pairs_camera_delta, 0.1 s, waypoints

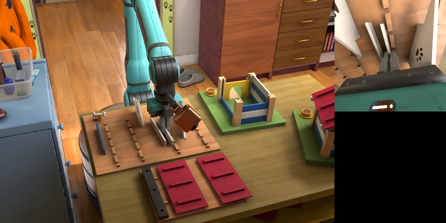R -7 59 1351, 1 83 56, 94 -20 27, 5. Camera 839, -1 -83 -56

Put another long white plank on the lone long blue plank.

position x=+2 y=-28 z=-18 rotation rx=+0.4 ry=+0.6 rz=+0.5 grip=-5
